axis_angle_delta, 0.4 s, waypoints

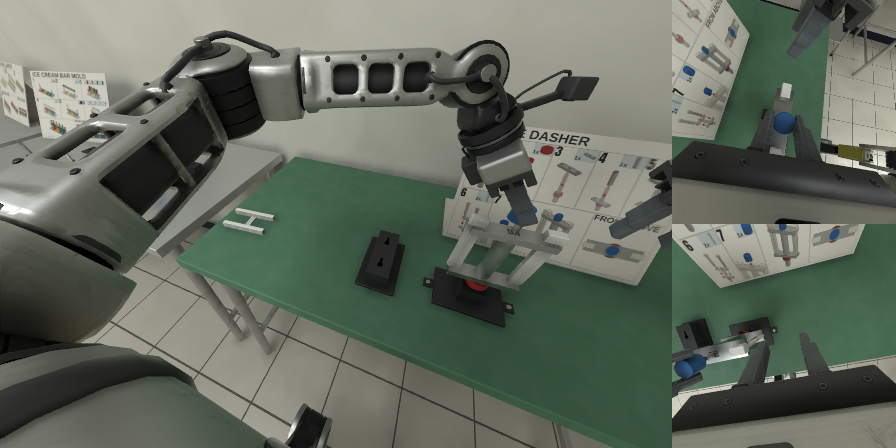R 472 -261 245, 26 1 -96, 3 -100 -1, 42. L 466 -120 244, 2 -65 -76, -100 -2 -1, 27. Base. Head 24 43. Camera 116 33 456, 67 29 -68, 40 -92 0

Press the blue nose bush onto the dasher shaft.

left position: 0.2 -0.8 -0.9; rotation: -0.29 -0.84 0.45 0.1; gripper: 1.7
base: 0.0 0.0 0.0
head: -0.2 0.0
